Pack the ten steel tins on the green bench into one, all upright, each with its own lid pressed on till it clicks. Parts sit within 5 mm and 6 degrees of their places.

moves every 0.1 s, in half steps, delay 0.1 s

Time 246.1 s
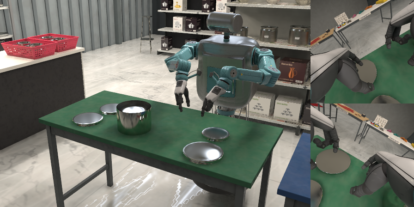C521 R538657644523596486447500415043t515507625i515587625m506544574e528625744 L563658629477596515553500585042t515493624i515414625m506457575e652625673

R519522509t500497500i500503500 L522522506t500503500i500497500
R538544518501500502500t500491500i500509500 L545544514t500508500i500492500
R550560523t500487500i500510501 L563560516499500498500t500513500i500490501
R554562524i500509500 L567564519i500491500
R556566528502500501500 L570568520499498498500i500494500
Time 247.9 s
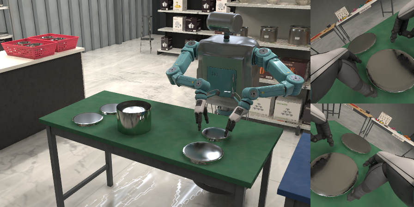C521 R565689657521597487448500415063t515494625i515600625m506544574e531646748 L596689638479597513552500585063t515506624i515400626m506457575e688640678

hold
L498500501
hold
hold
R500516500t500504500i500495500 L502516499t500494500i500503500
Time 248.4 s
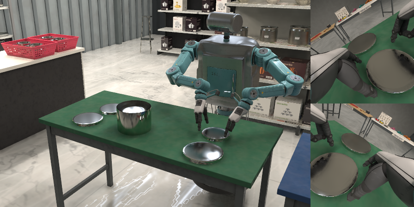C521 R565689657521597487448500415063t515494625i515600625m506544574e531646748 L596689638479597513552500585063t515506624i515400626m506457575e688640678

R501532498t500510500i500489500 L502532499t500488500i500509500
R503542497t500510500i500489500 L500540500t500488500i500510500
R504538499t500509499i500491499 L498536501498500499500t500491500i500509500
R508524498t500503500i500497500 L493524504i500503500
R510508493t500499500i500501500 L490508507t500497500i500503500
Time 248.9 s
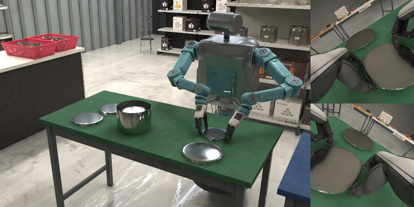C521 R565697657521597487448500415045t515504624i515586625m506544574e533649749 L596697638480597512552500585044t515493624i515412626m506457575e687643678

Rt501503500i500497500m500500499 L491506507
R507506496t503505500i501494500m500500497 Li501501500m500500499
L495506504501500502500t503494500i501503500m500500497
Rt504507501m500500497
Rm500500497 Lt504493500i501504500m500500497
